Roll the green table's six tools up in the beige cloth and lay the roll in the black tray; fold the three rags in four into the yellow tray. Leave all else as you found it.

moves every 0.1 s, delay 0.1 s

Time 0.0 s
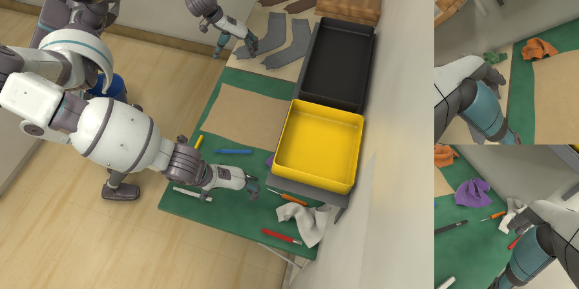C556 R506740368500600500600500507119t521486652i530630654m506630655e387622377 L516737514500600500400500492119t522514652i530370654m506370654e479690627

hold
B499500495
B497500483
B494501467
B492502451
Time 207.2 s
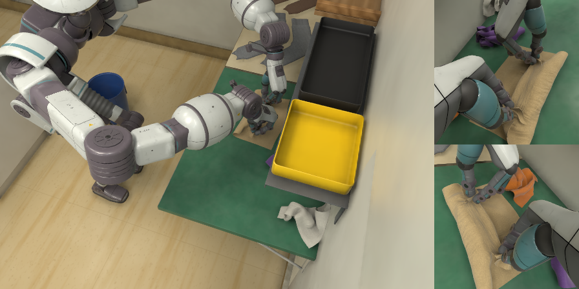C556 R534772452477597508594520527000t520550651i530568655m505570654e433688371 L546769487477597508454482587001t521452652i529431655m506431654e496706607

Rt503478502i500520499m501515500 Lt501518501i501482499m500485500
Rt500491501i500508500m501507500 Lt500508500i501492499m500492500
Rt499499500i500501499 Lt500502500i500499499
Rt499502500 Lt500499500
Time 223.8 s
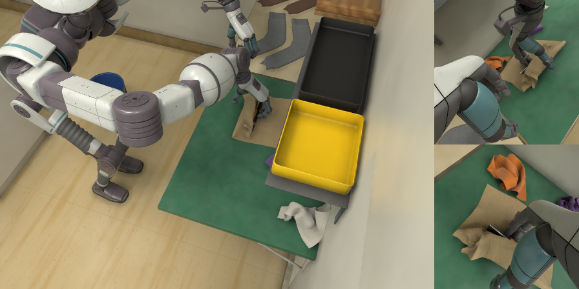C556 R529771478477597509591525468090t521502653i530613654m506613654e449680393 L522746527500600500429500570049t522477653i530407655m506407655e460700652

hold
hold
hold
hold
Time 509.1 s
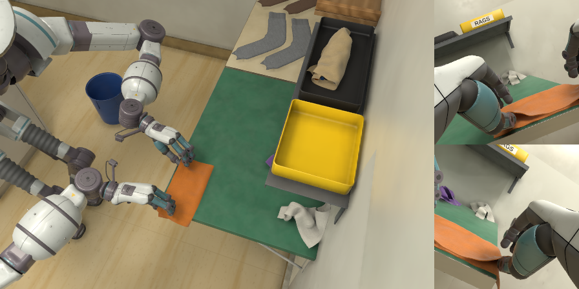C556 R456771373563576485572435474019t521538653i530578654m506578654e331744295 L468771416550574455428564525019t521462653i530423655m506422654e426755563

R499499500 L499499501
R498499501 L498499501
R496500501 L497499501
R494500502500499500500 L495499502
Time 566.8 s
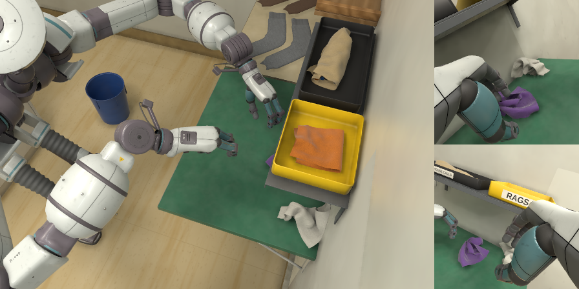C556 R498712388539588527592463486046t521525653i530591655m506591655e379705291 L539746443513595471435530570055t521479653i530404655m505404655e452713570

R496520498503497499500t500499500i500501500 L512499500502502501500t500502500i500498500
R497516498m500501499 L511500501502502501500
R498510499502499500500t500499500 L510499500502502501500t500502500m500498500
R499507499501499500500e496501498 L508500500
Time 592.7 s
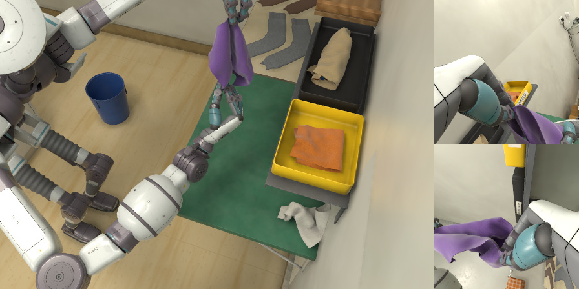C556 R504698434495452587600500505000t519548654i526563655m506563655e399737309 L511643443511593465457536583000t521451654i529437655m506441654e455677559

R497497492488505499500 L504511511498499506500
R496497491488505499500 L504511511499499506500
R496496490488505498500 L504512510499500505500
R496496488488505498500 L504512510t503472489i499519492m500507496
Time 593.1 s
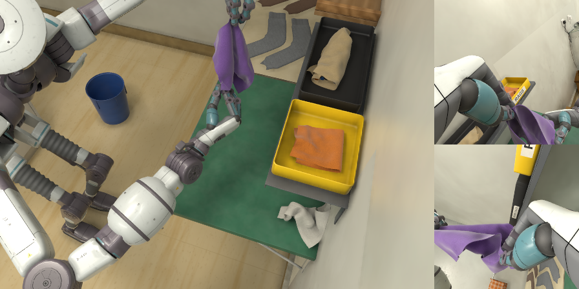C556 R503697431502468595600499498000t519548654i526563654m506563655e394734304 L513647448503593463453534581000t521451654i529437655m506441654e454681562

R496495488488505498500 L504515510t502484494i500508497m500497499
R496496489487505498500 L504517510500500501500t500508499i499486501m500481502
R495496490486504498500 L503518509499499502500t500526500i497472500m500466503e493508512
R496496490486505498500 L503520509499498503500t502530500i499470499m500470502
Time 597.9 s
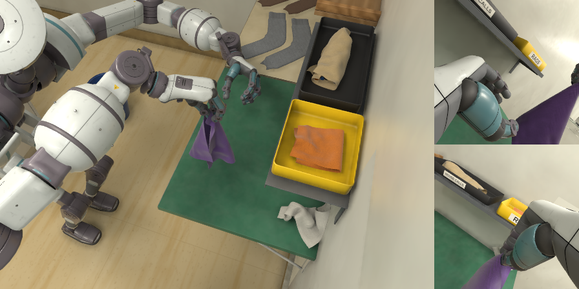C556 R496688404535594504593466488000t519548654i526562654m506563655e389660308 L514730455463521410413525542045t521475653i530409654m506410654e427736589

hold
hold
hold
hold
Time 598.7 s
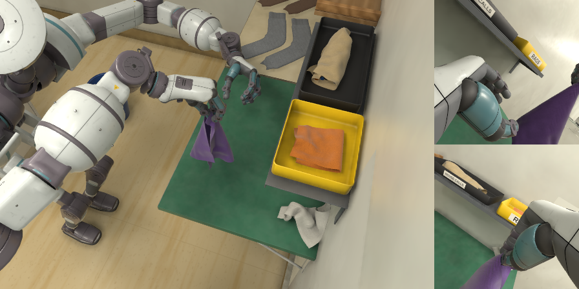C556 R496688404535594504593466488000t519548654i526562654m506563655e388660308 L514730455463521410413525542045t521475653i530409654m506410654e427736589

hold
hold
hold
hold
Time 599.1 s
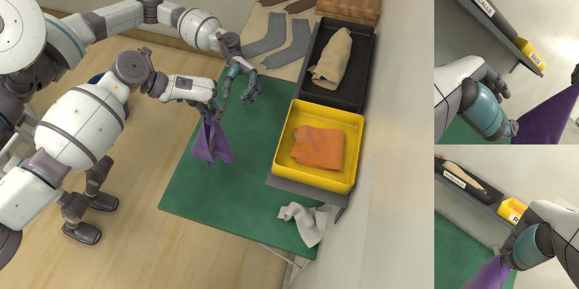C556 R496688404535594504593466488000t519548654i526562654m506563655e388660308 L514730455463521410413525542045t521475653i530409654m506410654e427736589

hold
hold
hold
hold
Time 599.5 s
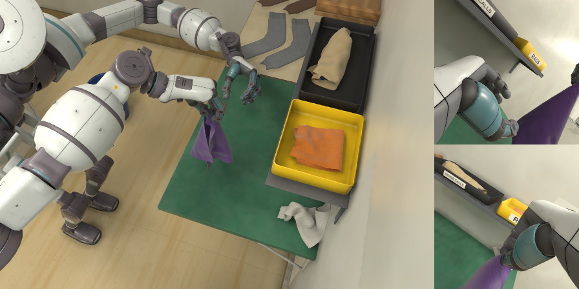C556 R496688404535594504593466488000t519548654i526562654m506563655e388660308 L514730455463521410413525542045t521475653i530409654m506410654e427736589

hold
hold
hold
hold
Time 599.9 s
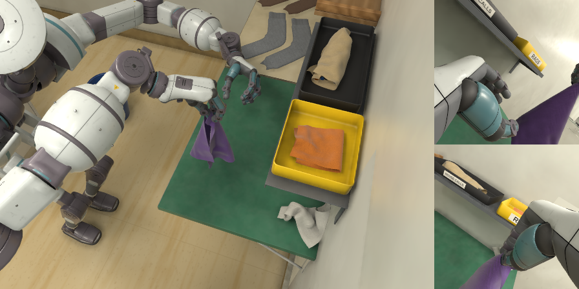C556 R496688404535594504593466488000t519548654i526562654m506563655e388660308 L514730455463521410413525542045t521475653i530409654m506410654e427736589

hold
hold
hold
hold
R500500500500499500500 L500500499500501501500
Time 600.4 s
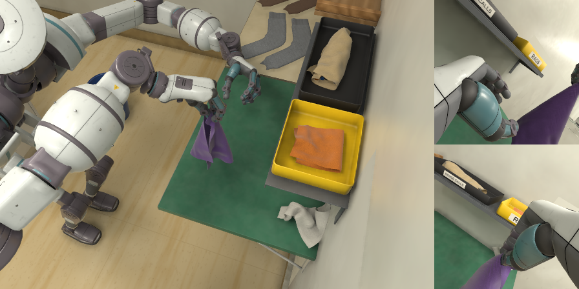C556 R496688404535594504593466488000t519548654i526562654m506563655e388660308 L514730455463521410413525542045t521475653i530409654m506410654e427736589

R499500500500498500500 L501500499e502507496
R499499500500496500500 L502501498499502501500e503511494
R499499501500494500500 L502502497499503501500e504512493
R499499501500492500500 L502501497499504502500e507511491
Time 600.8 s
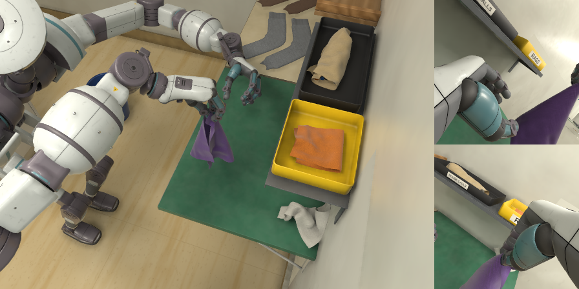C556 R495688404535594506594466493000t519548654i526562654m506563655e387661306 L515731455460519411413524544045t521475653i530409654m506410654e428740587

R498499501500490500500 L503501496499505502500t500499500i500501500
R498498501500488500500 L503501495499505503500t500497500m500501500e509513487
R498498501500487500500 L504502494499506503500t500499500e510515485
R498498501500486500500 L504503493499507503500t500498500i500501500e511515483
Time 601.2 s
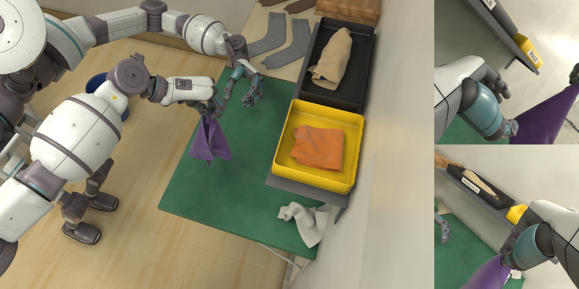C556 R495688405533594511594466508000t519548654i526562654m506563655e385664303 L516731453452516414416521550042t521473653i530410654m506410654e432745582

R498499501501485501500 L505503493499507503500t500501500e512515482
R497498502501484501500 L505502492499507504500e512515481
R497499502500483501500 L504503492499508504500e513514480
R497498502500483500500 L504503492498508504500e513514479
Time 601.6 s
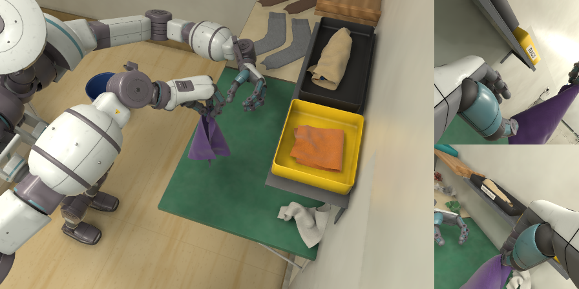C556 R493687406529594518590467529000t519548654i526562654m506563655e383669300 L517732450443512419421517559043t521474653i530411654m506411654e437751574

R497498502500482500500 L504503492498508504500t500499500e513514478
R498498503501482501500 L504503492499508504500t500497500i500501500m500501500e513513477
R498498503501482501500 L503502492499508504500t500499500i500500501e513512476
R498497503500482500500 L503503492499508503500t500498500i500501500e511511477
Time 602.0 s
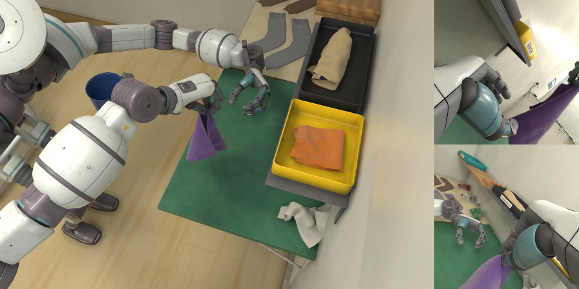C556 R492686407523594525580467550000t518548654i526561654m506563655e384674299 L518733447433507426427514567040t521472653i530411655m506411654e442756565

R498498503500482500500 L502503491499508503500t500501500i501500500e511510477
R497499503500483501500 L502502491499508503500i500501499e511509477
R498499502500483501500 L501502492499507504500e510509478
R498498502500484500500 L501502493499506503500e508509480
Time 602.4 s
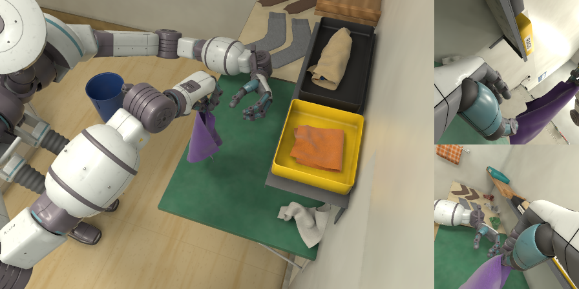C556 R490685409516594529565467569000t518547654i526561654m506563655e389681300 L518734443425502434434512575041t521473653i530412654m506412654e447760555

R498498503500485500500 L500503493500506503500e507508481
R498499503500485501500 L499502493500506502500
R498498502500485501500 L498502493500506502500
R498499503500484501500 L498502492500506502500
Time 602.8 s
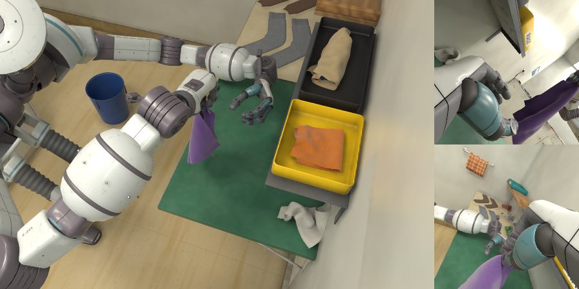C556 R489684410509594532548467581000t518547654i526561654m506563655e395687303 L518734441420499440441510580041t521473653i530412654m506412654e450763549

R498498503499484500500 L498502491500506503500e506505483
R498499504499483500500 L498501490500506503500e506507480
R498498503499483500500 L498502490501506502500e506507480
R498498504499482501500 L497502490501506502500e507503482
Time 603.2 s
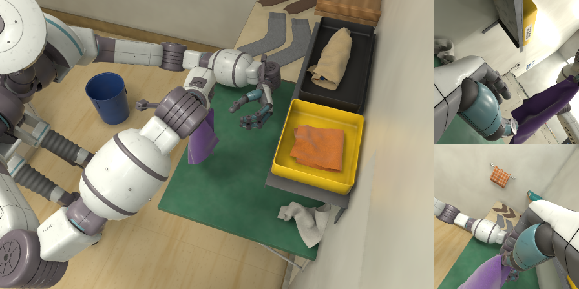C556 R488684411502594533527468591000t518547654i526561654m506563655e403690309 L517735437415496448448507585041t521473653i530412654m506412654e452765541

R498498504499482501500 L497502490500506502500e507500485
R497498505499482501500 L497501490500506502500
R497498504499482501500 L497502489501506502500
R498497504499483500500 L496502489501506502500
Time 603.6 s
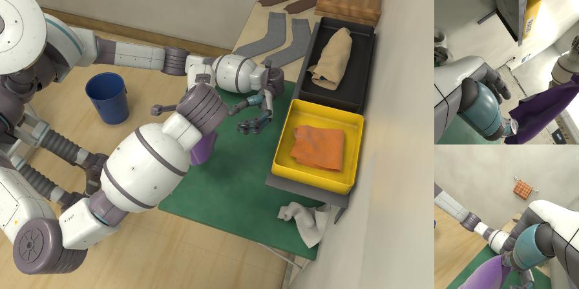C556 R486683413493595532503469595000t518547654i526560654m506563655e411692317 L515736433411494455455505589041t521473653i530412654m506412654e455765535

R498499504499483500500e517497521 L497502489501506502500
R497499504499484500500e517494521 L497501490501506502500
R497498504499484500500e517494522 L497502490501506502500
R498498504499485500500 L497502490500505502500
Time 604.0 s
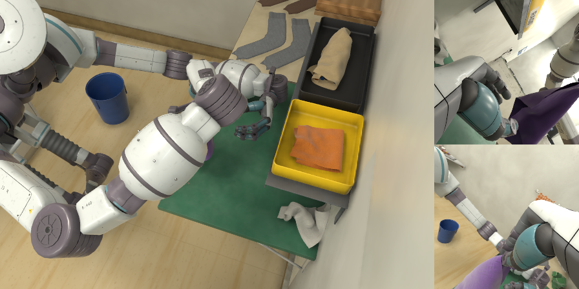C556 R485682414486595528481469593000t517547654i526560654m506563655e418691325 L514737429407491463463503593041t521473653i530412654m506412654e458764529

R499498504499487500500 L497501490500505502500
R498498503498488501500 L497501491501505501500
R498498503499489501500 L497501492501504501500
R498499503499491500500 L498501493501503501500
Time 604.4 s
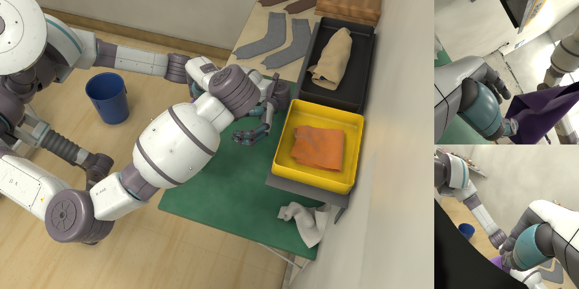C556 R484681415481595525465470589000t517547654i526560653m506563655e423690333 L512737426405489469469501595041t521473653i530412654m506412654e460764524

R499500502499493500500 L498501494500503501500
R499499501499495500500 L498500495500503501500
L498501495
R500500501500499500500 L499500497501501500500
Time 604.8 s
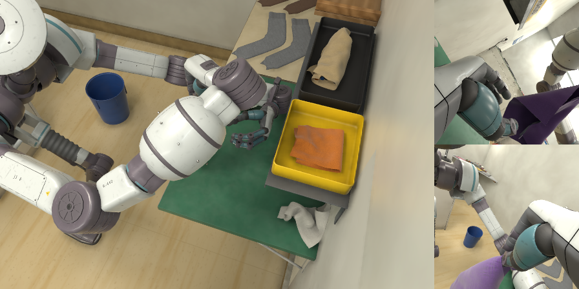C556 R484681416479595522458471586000t517547654i526560653m506563655e425689336 L511737424405488473473501596041t521473653i530412654m506412654e460764521

R500500500 L499500498500501500500
hold
hold
hold
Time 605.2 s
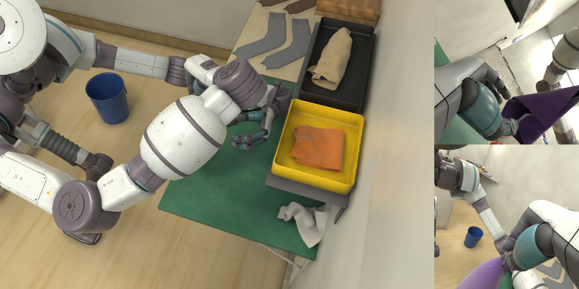C556 R484681416479595523458470586000t518547654i526560654m506563655e425689336 L511737423404488474473501596041t521473653i530412654m506412654e461763520

hold
hold
hold
hold
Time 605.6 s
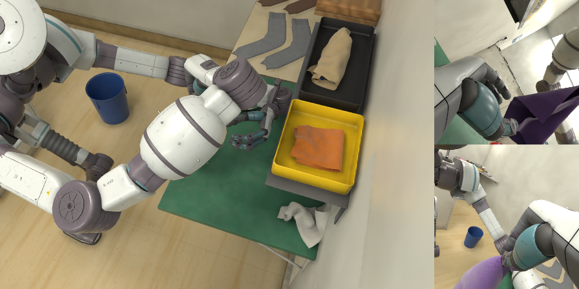C556 R484681416479595523458470586000t518546654i526560654m506562655e425689336 L511737423404488474473501596041t521473653i530412654m506412654e461763520

hold
hold
hold
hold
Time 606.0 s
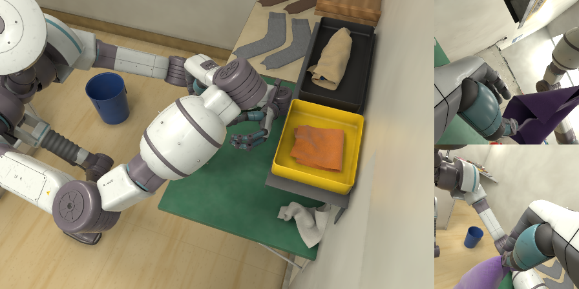C556 R484681416479595523458470586000t518546654i526560653m506562655e425689336 L511737423404488474473501596041t521473653i530412654m506412654e461763520

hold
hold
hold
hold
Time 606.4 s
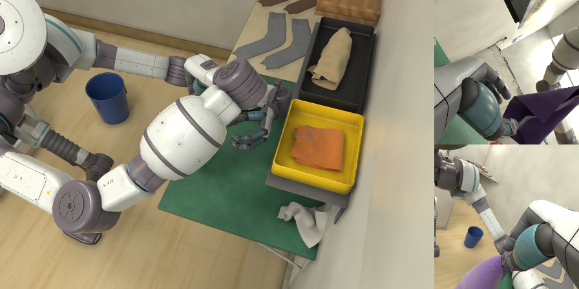C556 R484681416479595523458470586000t518546654i526560654m506562655e425689336 L511737423404488474473501596041t521473653i530412654m506412654e461763520

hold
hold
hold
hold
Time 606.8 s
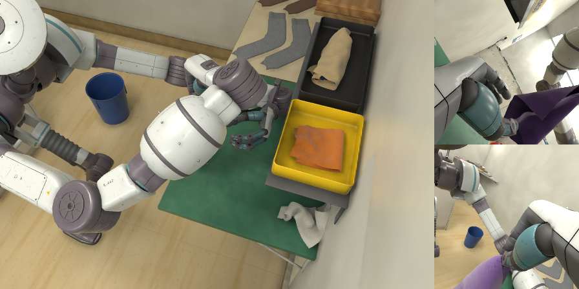C556 R484681416479595523458470586000t518546654i526560654m506562655e425689336 L511737423404488474473501596041t521473653i530412654m506412654e461763520

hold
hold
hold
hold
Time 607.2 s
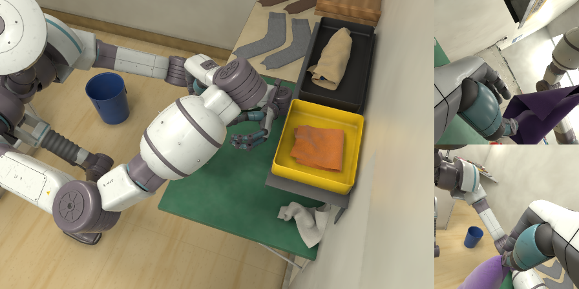C556 R484681416479595523458470586000t518546654i526560653m506562655e425689336 L511737423404488474473501596041t521473653i530412654m506412654e461763520

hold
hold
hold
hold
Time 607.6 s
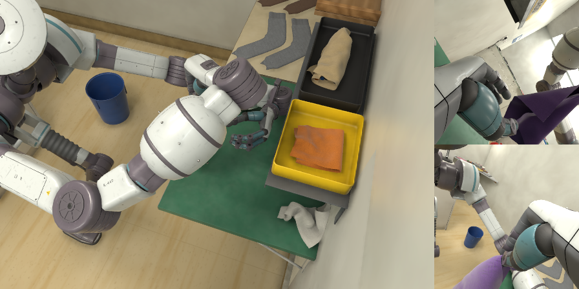C556 R484681416479595523458470586000t518546654i526560653m506562655e425689336 L511737423404488474473501596041t521473653i530412654m506412654e461763520

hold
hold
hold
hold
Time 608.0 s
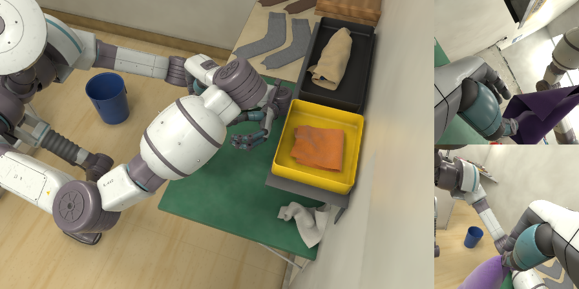C556 R484681416479595523458470586000t518546654i526560653m506562655e425689336 L511737423404488474473501596041t521473653i530412654m506412654e461763520

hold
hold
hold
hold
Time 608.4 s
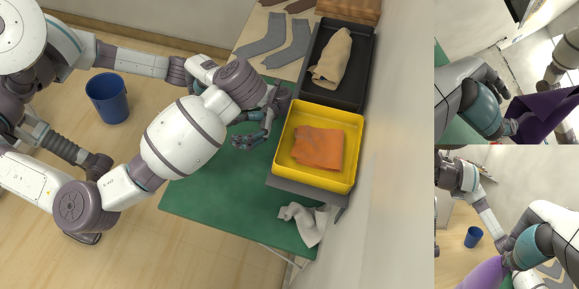C556 R484681416479595523458470586000t518546654i526560653m506562655e425689336 L511737423404488474473501596041t521473653i530412654m506412654e461763520

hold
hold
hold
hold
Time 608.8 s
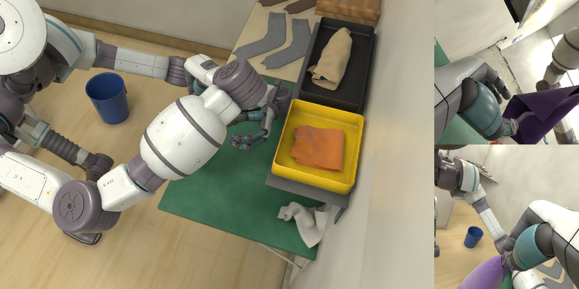C556 R484681416479595523458470586000t518546654i526560654m506562655e425689336 L511737423404488474473501596041t521473653i530412654m506412654e461763520

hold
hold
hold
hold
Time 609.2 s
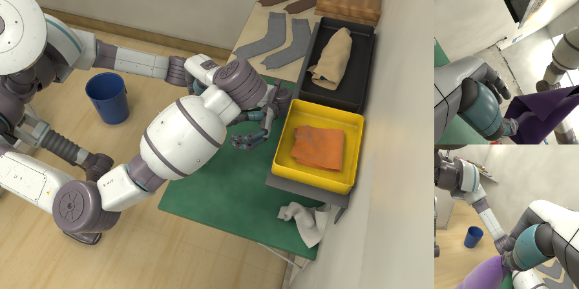C556 R484681416479595523458470586000t518546654i526560653m506562655e425689336 L511737423404488474473501596041t521473653i530412654m506412654e461763520

R500498500 L499499501501499500500
R500496500 L497498502501498500500
R500495501 L496497503500496500500
R500494501e499494501 L495497503500495500500
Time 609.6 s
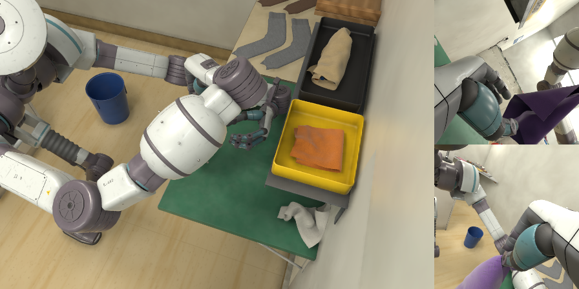C556 R484680416479595523458470586000t518546654i526560653m506562655e425689337 L510737424405488471471500596041t521473653i530412654m506412654e459764523

R500494500e498492500 L495497504500495499500
R499493500e498493500 L494497504500495499500
R500494500e500496502 L494497504500495499500
R500493500 L494498504501495500500
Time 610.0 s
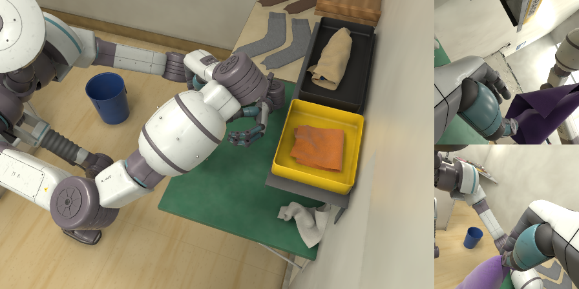C556 R483677416479595523458470586000t518546654i526560653m506562655e425686337 L508735425407490464464500593041t521473653i530412654m506412654e456765529

R501493500 L494497504501494500500
R500493500 L494496504500494499500
R499493500 L494496504500495499500
R499493500 L494497503500496499500
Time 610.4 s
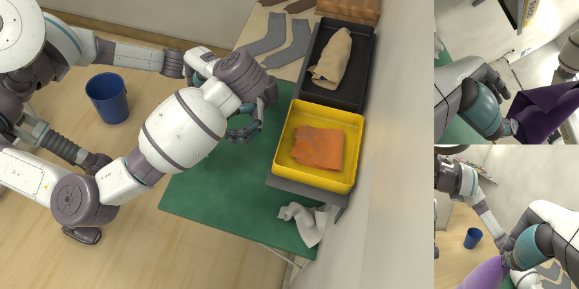C556 R483674416479595522458470586000t518546654i526560653m506562655e425684338 L506734426410491457457500590041t521473653i530412654m506412654e452767536

R500494500 L495498503500496500500
R501496500 L497498503500497500500
L498499502500498500500
R500499500
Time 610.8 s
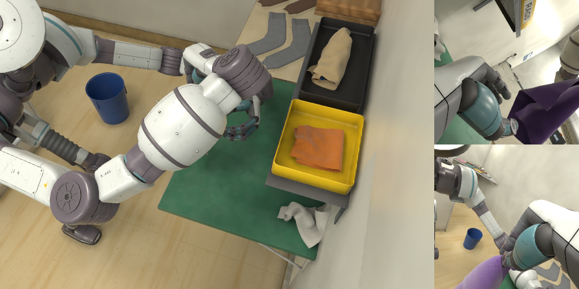C556 R484672416479595523458470586000t518546654i526560653m506562655e425683339 L504733427412491453453500588041t521473653i530412654m506412654e450767540

hold
hold
hold
hold
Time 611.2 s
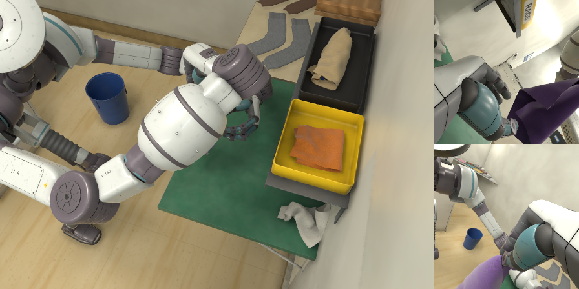C556 R484672416479595523458470586000t518546654i526560653m506562655e425683339 L504733427412491453452500588041t521473653i530412654m506412654e450768540

hold
hold
hold
hold
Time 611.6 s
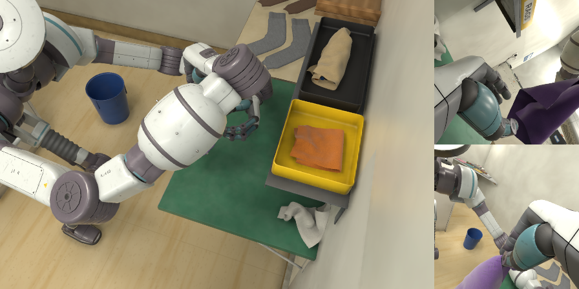C556 R484672416479595523458470586000t518546654i526560653m506562655e425683339 L504733427412491453452500588041t521473653i530412654m506412654e450768540

hold
hold
hold
hold
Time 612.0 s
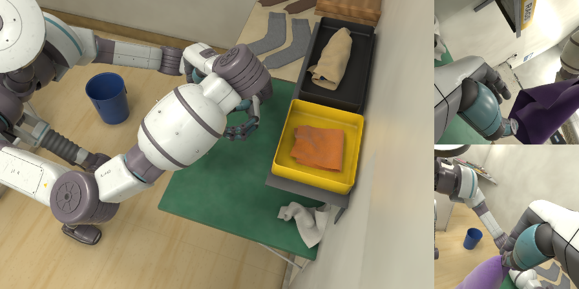C556 R484672416479595523458470586000t518546654i526560653m506562655e425683339 L504733427412491453452500588041t521473653i530412654m506412654e450768540

hold
hold
hold
L499499498500502501500t500499500
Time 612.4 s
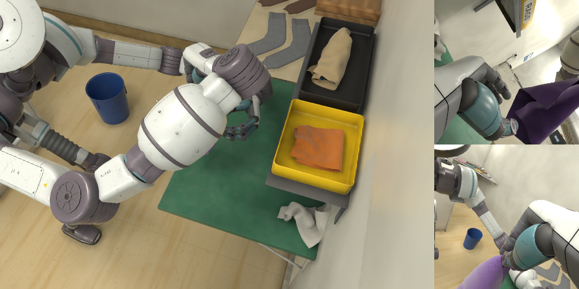C556 R484672416479595523458470586000t518546654i526560653m506562655e425683339 L504733427412491453452500588041t521473653i530412654m506412654e450768540

L498499495499504502500t500498500
L497498491498507504500t501492499i500503500m500502500
L496498488498509505500t500498500i500501500
L495497486498510505500t500498500m500501500
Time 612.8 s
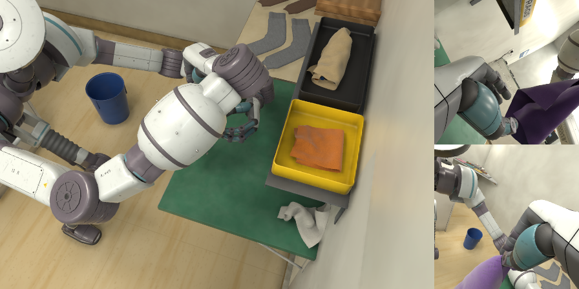C556 R484672416479595522458470586000t518546654i526560654m506562655e425683339 L503732424409486461461500592034t522468653i530414654m506413654e452768534

L495497487498509505500t500495500i500503500m500502500e506505473
L494497488498508504500t500501500i500498500m500499500
L494498490499506503500t500498500i500501500m500501500
L493497492t499504500
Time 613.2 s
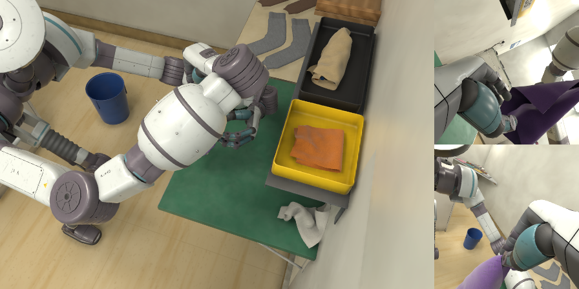C556 R484672416479595522458470586000t518546654i526560653m506562655e425683339 L500731420406480472471500596034t522468653i530413654m506413654e454770525

L493497494
L492497496
L491498496t500500501i500499500
L489498497t500498500
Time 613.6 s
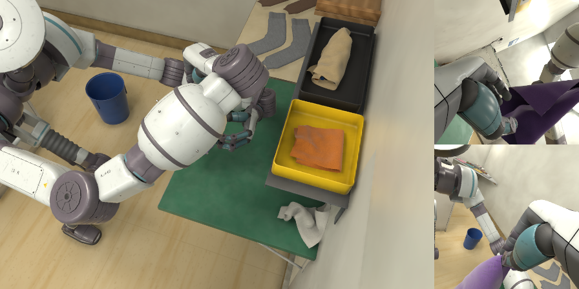C556 R483672416479595523458470586000t518546654i526560653m506562655e425683339 L497730418406479472472500596035t521470653i530415654m506414654e453771525

L489498497t501494499i500502500m500501500
L489497498t500499500i500501501
L489498498t500497500i500500501
L490498498t499502500
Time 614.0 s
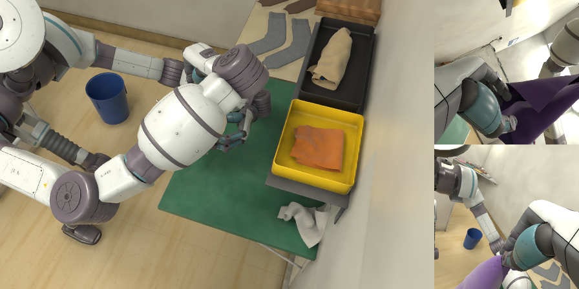C556 R484672416479595523458470586000t518546654i526560653m506562655e425683339 L492729417406479472472500596032t522467653i530415655m506415654e452772527

L492499499t500501500i500501500
L495499499
L496500500
hold
